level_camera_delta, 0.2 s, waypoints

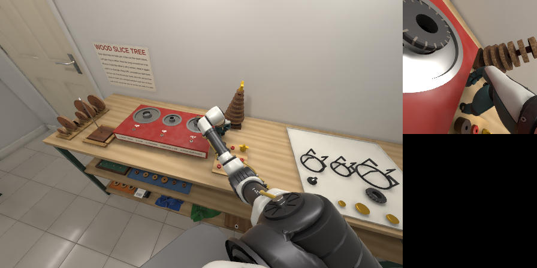R 143 579 586, 23 96 -14, 31 6 95, 59, tips 15 10 124, 24 84 125, 6 83 125, -10 40 66, -21 39 60. Base. Head -36 41. Camera 611, 2 70 71, 100 -3 0

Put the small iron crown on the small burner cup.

R500500494499500500499t500500501i500498500m500500500r500500499l501500499 B500500500
